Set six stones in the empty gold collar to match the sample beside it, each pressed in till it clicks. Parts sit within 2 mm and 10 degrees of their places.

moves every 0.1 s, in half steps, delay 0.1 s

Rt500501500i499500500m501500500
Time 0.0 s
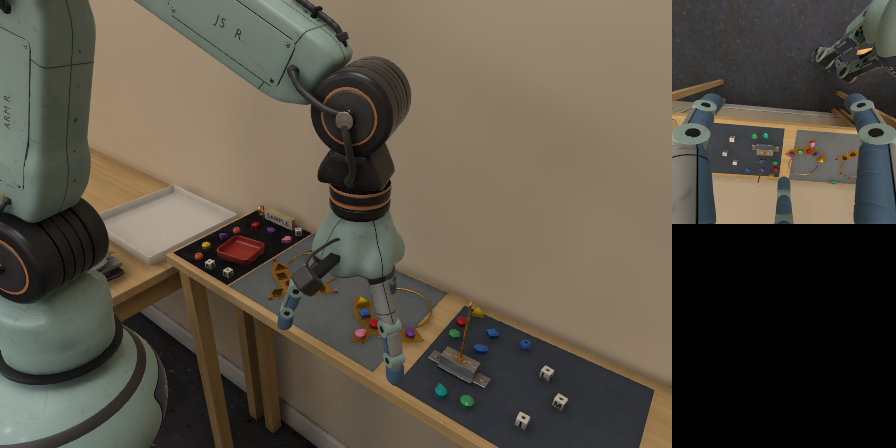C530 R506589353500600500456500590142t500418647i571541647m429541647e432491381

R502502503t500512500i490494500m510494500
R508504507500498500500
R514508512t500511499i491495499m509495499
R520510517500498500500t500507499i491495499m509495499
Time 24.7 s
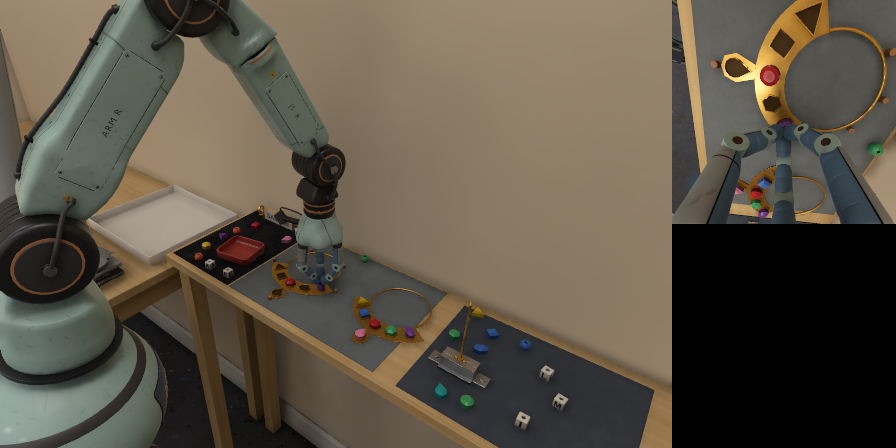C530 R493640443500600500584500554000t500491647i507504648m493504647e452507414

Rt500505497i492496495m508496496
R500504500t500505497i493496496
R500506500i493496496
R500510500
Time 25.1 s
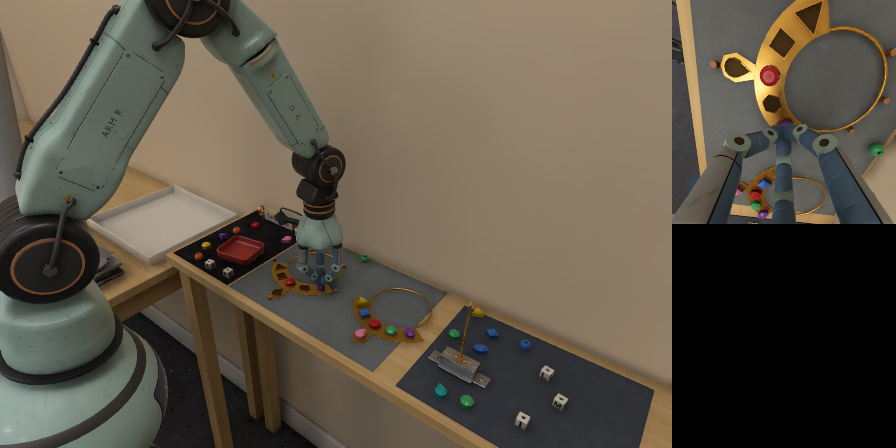C530 R493640443500600500584500554000t500492647i506503648m494503648e452507414

R500518500
R499526498
R497536500
R497544500m507498497
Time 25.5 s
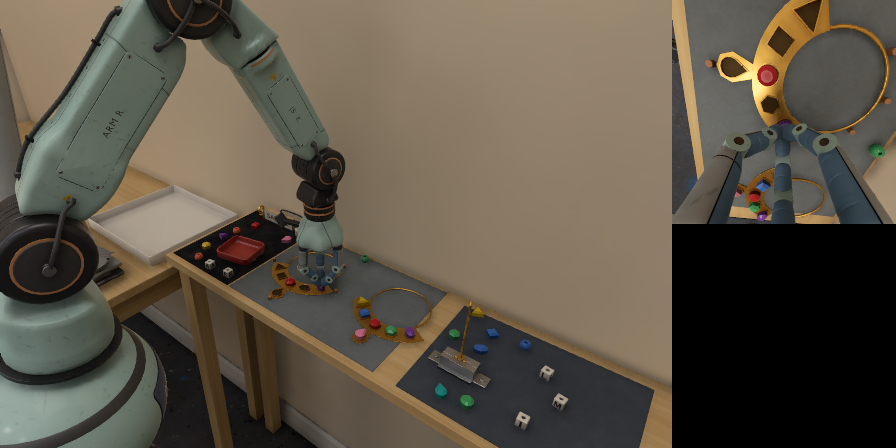C530 R494641444501600500584499554000t500491647i506502647m494502647e453508414

R496544498
Rt500509496i490498497m510498496
R495542496
Ri490497497m511498496
R495538496
R495518496
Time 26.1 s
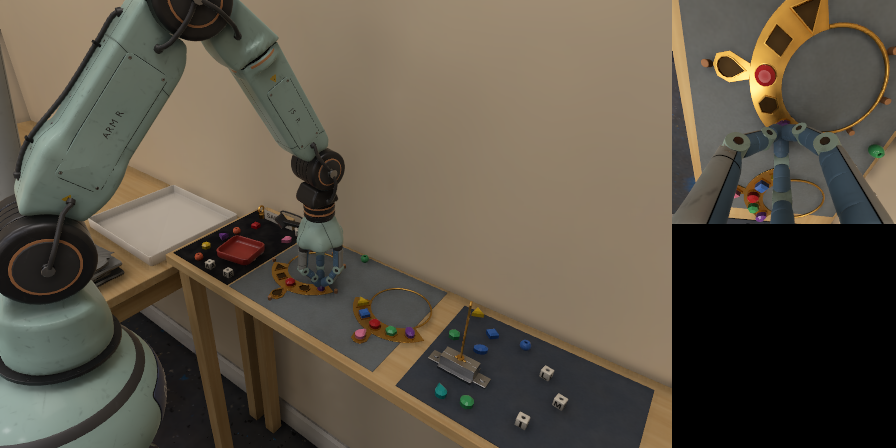C530 R494642444501600500584499554000t500491647i506500645m493500646e453508415

R496496495i490497497
R499478496t500503498i496499498m505499498
R506464495t500493499i506504499m494504499
R534462482500498500500t500486499i513508499m488508499
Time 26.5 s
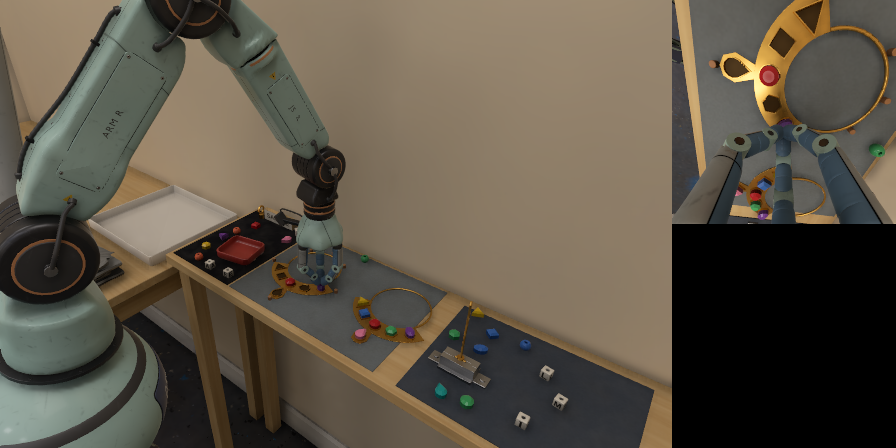C530 R493640443500600500584500554000t500492647i506503648m494503647e452507413

R563468468t500487500i513508500m488508500
R581480458500496500500
R587492453500494500500
R589498452500494500500m498501500
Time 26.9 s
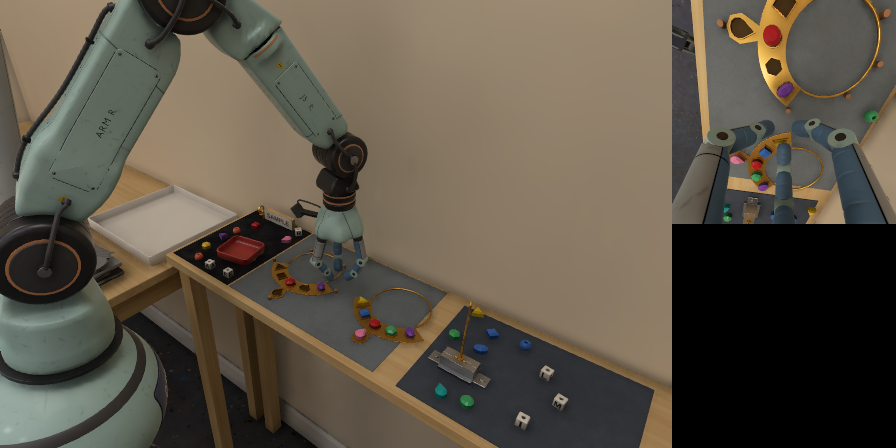C530 R505633437500600500583500555026t500478647i518510647m482510647e454506409

R590500453500496500500
R590502453499496498500
R587502453499494498500
R585502454499494498500
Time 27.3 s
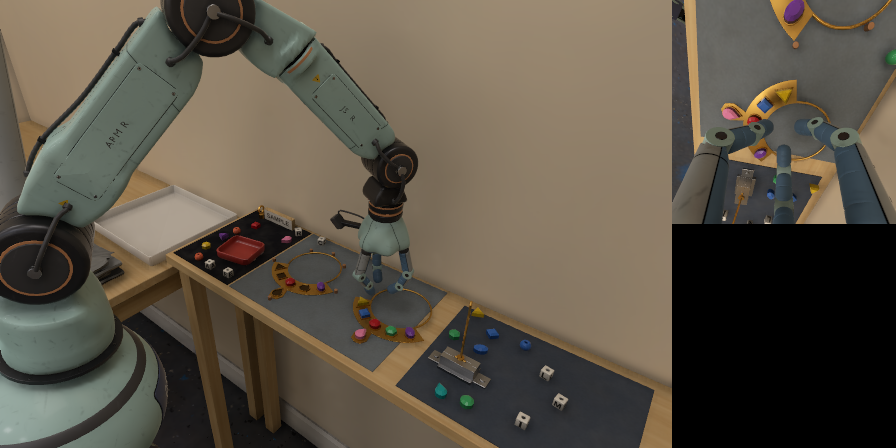C530 R525632426499600500581500559029t500477647i520511647m481511647e463512405

R588502454499496498500
R587504456499496498500
R581508458499494498500
R564514465502494499500
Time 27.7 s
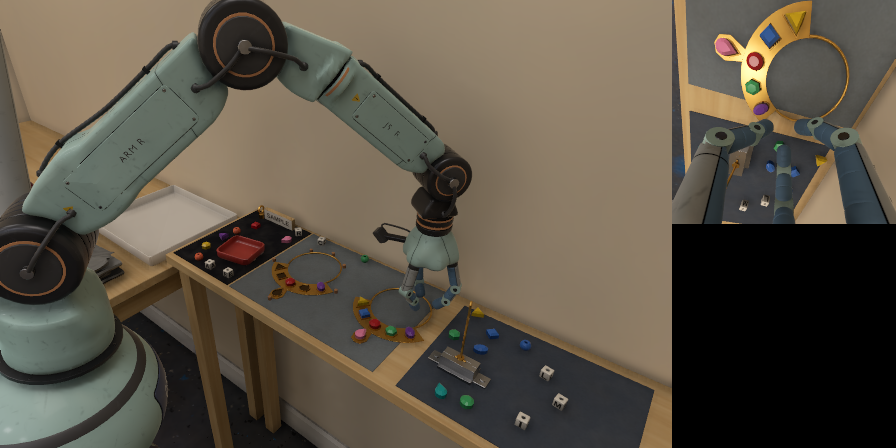C530 R541633417499600500579501561029t500477647i520511647m481511647e474521401

R550520473502496499500
R528522484499496498500
R512520493
R502512499
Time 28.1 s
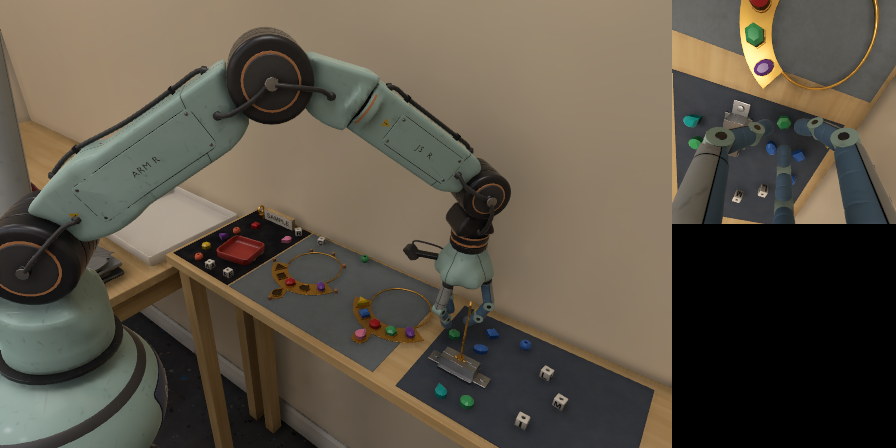C530 R554637409499600500576500565029t500477647i520511647m480511647e481530398

R500506500
hold
hold
hold
R500510500
